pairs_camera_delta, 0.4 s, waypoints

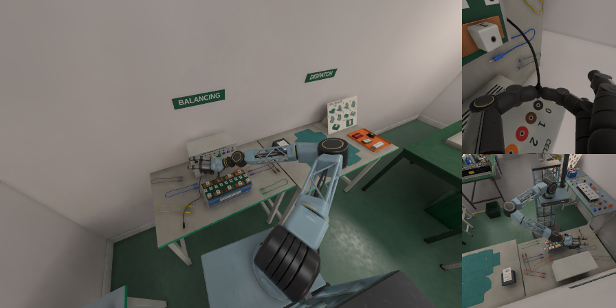R -201 102 1005, -91 26 34, -42 -50 -76, 4, tips 0 -16 158, 30 96 176, 0 12 160, -30 94 176. Camera 951, 0 -71 -71

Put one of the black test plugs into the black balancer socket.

position x=-14 y=-15 z=+14 grip=-4 thumb thumb_x=+0 thumb_y=+8 thumb_z=-6 index index_x=+0 index_y=-1 index_z=+0 middle middle_x=+0 middle_y=-13 middle_z=-7 ring ring_x=+0 ring_y=+0 ring_z=+0
